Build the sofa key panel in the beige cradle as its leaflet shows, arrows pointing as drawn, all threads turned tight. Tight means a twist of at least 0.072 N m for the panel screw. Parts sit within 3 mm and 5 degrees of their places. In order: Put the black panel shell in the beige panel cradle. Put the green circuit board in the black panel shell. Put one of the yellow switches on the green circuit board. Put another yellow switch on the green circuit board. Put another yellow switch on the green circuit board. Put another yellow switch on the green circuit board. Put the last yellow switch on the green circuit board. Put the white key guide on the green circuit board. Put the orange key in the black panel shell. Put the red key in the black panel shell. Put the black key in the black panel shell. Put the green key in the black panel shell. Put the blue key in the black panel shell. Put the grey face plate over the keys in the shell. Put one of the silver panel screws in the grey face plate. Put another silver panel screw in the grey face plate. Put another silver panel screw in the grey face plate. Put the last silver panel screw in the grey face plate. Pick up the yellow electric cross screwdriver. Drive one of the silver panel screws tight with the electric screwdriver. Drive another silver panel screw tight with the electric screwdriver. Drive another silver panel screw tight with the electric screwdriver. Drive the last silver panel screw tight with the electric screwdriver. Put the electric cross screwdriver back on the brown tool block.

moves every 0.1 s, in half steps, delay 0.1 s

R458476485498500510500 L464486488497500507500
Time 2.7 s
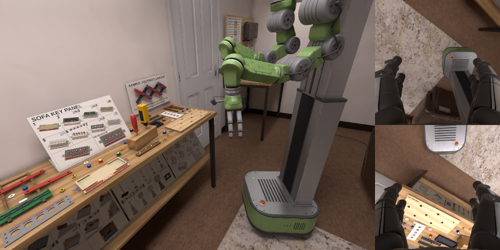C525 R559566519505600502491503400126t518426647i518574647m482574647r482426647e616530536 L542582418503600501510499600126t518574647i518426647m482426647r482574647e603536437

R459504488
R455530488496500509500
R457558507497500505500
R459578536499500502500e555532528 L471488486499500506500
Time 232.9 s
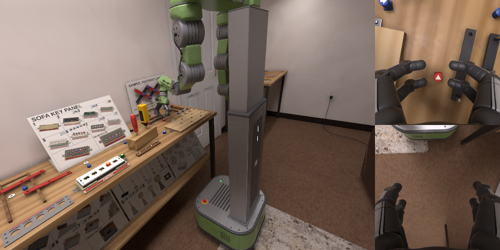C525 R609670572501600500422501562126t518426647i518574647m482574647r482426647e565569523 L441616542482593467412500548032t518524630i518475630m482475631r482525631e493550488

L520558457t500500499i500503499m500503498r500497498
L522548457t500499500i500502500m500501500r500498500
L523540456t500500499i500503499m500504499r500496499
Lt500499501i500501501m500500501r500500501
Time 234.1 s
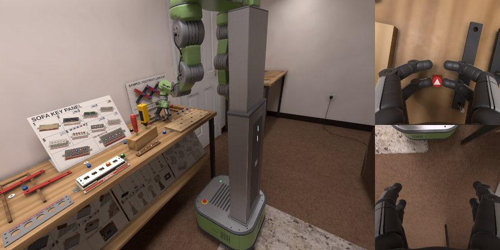C525 R609670572501600500422501562126t518426647i518574647m482574647r482426647e565569523 L440621542481593468412499548016t518518630i518485630m482483630r482516630e493551488

Lt500500499
Lt500498499i500504498m500505498r500495498
hold
Lt500499500i500502500
Lm500504499
hold
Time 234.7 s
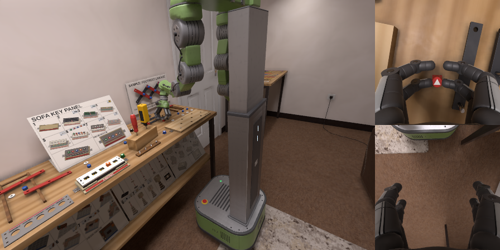C525 R609670572501600500422501562126t518426647i518574647m482574647r482426647e565569523 L440621542481593468412499548011t518516629i518489629m482484630r482516630e493551488

hold
Lt500499501i500496501m500501500r500499500
Lr500499501
hold
L524536449m500502500
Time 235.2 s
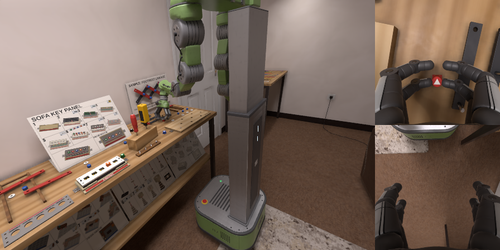C525 R609670572501600500422501562126t518426647i518574647m482574647r482426647e565569523 L440621542481593468412499548014t518515630i518485630m482484631r482516631e493551488

L524536449
Li500500501m500503499
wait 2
Lm500503499
Lr500498499
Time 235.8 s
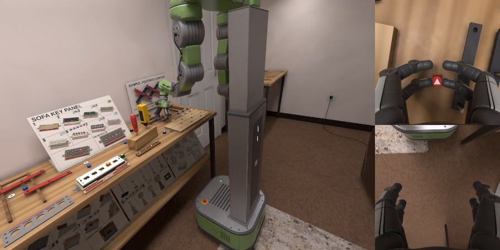C525 R609670572501600500422501562126t518426647i518574647m482574647r482426647e565569524 L440621542481593468412499548014t518515631i518485631m482484631r482516631e493551488

hold
Lm500504499
hold
hold
Lm500504498r500497499
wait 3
Lr500496499
hold
Lm500504498
hold
hold
Lr500495499
hold
hold
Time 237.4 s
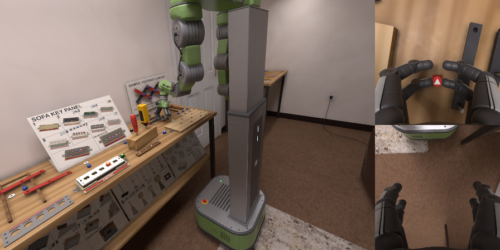C525 R609670572501600500422501562126t518426647i518574647m482574647r482426647e565569523 L440621542481593468412499548014t518515631i518485631m482484631r482516631e493551488

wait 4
Lm500505498
Lm500505497
Lr500495498
Lm500506497
Lt500501500i500499500m500505497
Lt500506500i500494500m500499498r500502499
Lt500507500i500493500m500497498r500504499
Lm500496499r500505499
Lm500495501r500505500
hold
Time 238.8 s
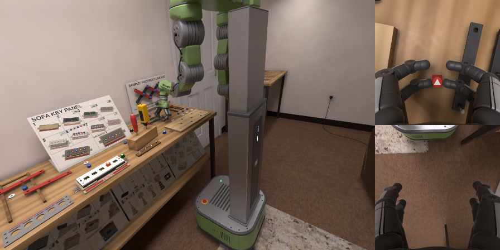C525 R609670572501600500422501562126t518426647i518574647m482574647r482426647e565569523 L440621542482593468412499548026t518522631i518479631m482482628r482519630e493551488

Lm500497502r500502501
hold
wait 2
L525536452
Lt500496500i500503500m500503500r500497500
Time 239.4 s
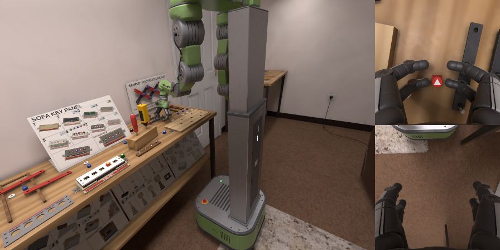C525 R609670572501600500422501562126t518426647i518574647m482574647r482426647e565569523 L440621542481593467412499548028t518522631i518478631m482478631r482522631e493551488

L525536452t500494500i500505500m500505500r500495500
Li500505500m500505500r500495500
Lt500496500i500505500m500505500r500495500
Lt500502500i500501500m500501500r500499500
